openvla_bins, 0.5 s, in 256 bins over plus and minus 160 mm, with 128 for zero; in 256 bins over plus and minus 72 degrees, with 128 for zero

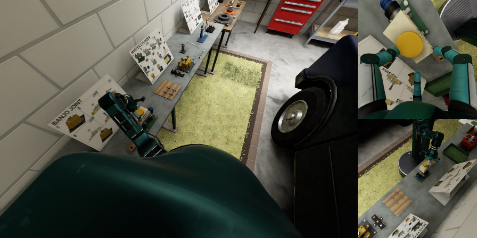R -275 -20 728, 0 49 87, -13 87 -48, 80, tips 0 -48 153, 41 24 153, -42 24 152. Base. Camera 801, 0 -48 -87

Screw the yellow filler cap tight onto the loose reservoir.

162 133 125 128 128 128 136 128 129 127 128 128 128 128 128 128 128 128 128
